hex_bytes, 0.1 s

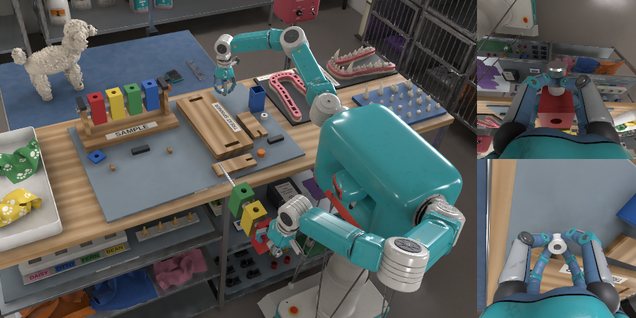R 6 1200 1681, 3 100 -5, 13 -6 -99, 20, tips 0 -16 122, 18 0 122, 0 18 122, -16 0 123. L 166 1132 842, -14 96 23, -24 19 -95, 36, tips 0 10 121, 10 0 123, 0 -40 122, -40 0 122. Base. Camera 1256, 4 69 73, 100 -6 0

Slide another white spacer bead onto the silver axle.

78394D7CB7168185F7F49800800800800800800800800800800800800800800800800800800D4E8008007F38008007F38008007F38008007F3800800800
